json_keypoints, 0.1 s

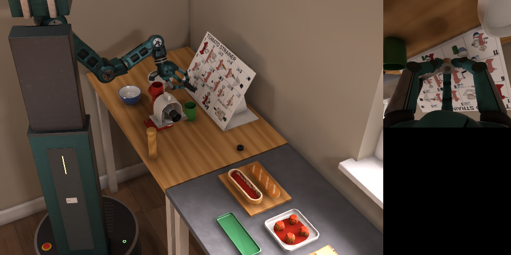R 249 -519 969, 12 -64 -76, 78 -41 47, 20, tips 0 -18 151, 16 9 151, -16 9 151. Base. Camera -1753 -384 2335, 77 -7 -63, -9 -100 0
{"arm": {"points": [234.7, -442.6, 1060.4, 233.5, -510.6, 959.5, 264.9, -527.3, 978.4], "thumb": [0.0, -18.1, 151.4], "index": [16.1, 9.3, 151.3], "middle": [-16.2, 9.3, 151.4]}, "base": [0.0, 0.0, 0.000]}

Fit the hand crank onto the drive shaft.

{"arm": {"points": [244.6, -418.7, 1058.9, 242.9, -506.0, 975.6, 258.0, -517.9, 991.5], "thumb": [0.0, 1.0, 141.3], "index": [-7.0, -4.7, 136.3], "middle": [6.8, -4.7, 136.4]}, "base": [0.2, 0.0, -0.001]}
